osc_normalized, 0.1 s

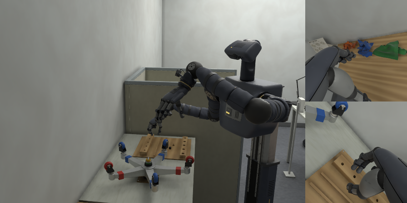R 257 -633 907, 0 0 -100, 95 -33 0, 30, tips 15 24 125, 23 69 125, 6 69 125, -10 40 66, -21 39 60. L 546 95 1280, 0 0 -100, -100 0 0, 96, tips 15 12 123, 21 -106 124, 4 -106 125, -13 -107 122, -28 -104 102. Base. Camera 1134 1150 1672, -42 -87 -26, -90 43 0

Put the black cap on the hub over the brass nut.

[-0.157, -0.019, -0.065, -0.004, -0.004, 0.002, 0.37, 0.000, 0.000, 0.000, 0.000, 0.000, 0.000, 0.000, 0.000, 0.000, 0.000, 0.000, 0.000, 0.000, 0.000, 0.000, 0.000, 0.000, 0.000, 0.000, 0.000, 0.000, -1.00, 0.000, 0.000, 0.000, 0.000, 0.000, 0.000, 0.000, 0.000, 0.000, 0.000, 0.000, 0.000, 0.000, 0.000, 0.000, 0.000, 0.000, 0.000]
